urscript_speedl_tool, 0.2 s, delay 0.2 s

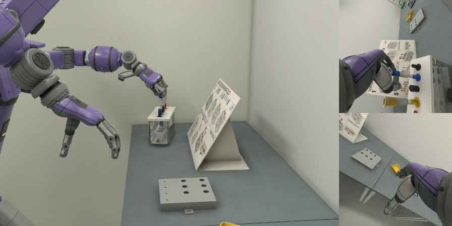R -189 298 780, 0 100 0, 100 0 6, 96, tips 15 -12 123, 21 106 124, 4 106 125, -13 107 122. L -33 334 1523, 54 83 13, -49 18 85, 7, tips 18 -30 106, 18 -60 108, 7 -44 66, -10 -41 59. Base. Camera 537, 0 26 97, 100 2 0

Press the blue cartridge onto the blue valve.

speedl(in_tool([0.000, 0.000, 0.000, 0.00, 0.00, 0.00]), a=5) # right
rq_move(0) # right
set_thumb([0.000, 0.000, 0.000]) # right
set_index([0.000, 0.000, 0.000]) # right
set_middle([0.000, 0.000, 0.000]) # right
set_ring([0.000, 0.000, 0.000]) # right
speedl(in_tool([0.011, 0.005, 0.021, 0.00, 0.00, 0.00]), a=5) # left
rq_move(239) # left
set_thumb([0.000, 0.000, 0.000]) # left
set_index([0.000, 0.000, 0.000]) # left
set_middle([0.000, 0.000, 0.000]) # left
set_ring([0.000, 0.000, 0.000]) # left
set_base([0.000, 0.000, 0.00])
